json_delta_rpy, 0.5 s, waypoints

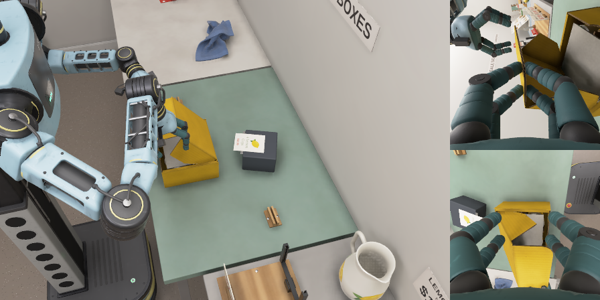R 390 -122 245, 20 1 -98, -98 7 -20, 60, tips 18 -38 131, 19 38 131, -19 38 131, -19 -38 131. L 376 78 218, 29 -95 -11, 12 15 -98, 0, tips 19 4 130, 19 -9 130, -19 -8 130, -19 6 130. Base. Camera 349 -856 1107, 16 61 -78, 97 -26 0

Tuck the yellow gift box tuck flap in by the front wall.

{"right": {"position": {"x": 8.2, "y": 88.6, "z": 9.5}, "rotation": {"roll": -0.9, "pitch": 8.3, "yaw": 2.3}, "thumb": {"thumb_x": 0.0, "thumb_y": -0.2, "thumb_z": 0.0}, "index": {"index_x": 0.0, "index_y": 0.0, "index_z": -0.2}, "middle": {"middle_x": 0.0, "middle_y": -0.1, "middle_z": -0.2}, "ring": {"ring_x": 0.0, "ring_y": -0.4, "ring_z": 0.0}}, "left": {"position": {"x": 1.0, "y": 0.2, "z": -8.1}, "rotation": {"roll": 1.3, "pitch": -7.2, "yaw": 0.0}, "thumb": {"thumb_x": -0.1, "thumb_y": -10.7, "thumb_z": -5.3}, "index": {"index_x": 0.0, "index_y": 18.3, "index_z": -9.5}, "middle": {"middle_x": 0.0, "middle_y": 16.9, "middle_z": -8.6}, "ring": {"ring_x": 0.0, "ring_y": -17.9, "ring_z": -9.9}}, "base": {"forward": 0.1, "left": 0.0, "turn_left": 0.0}}
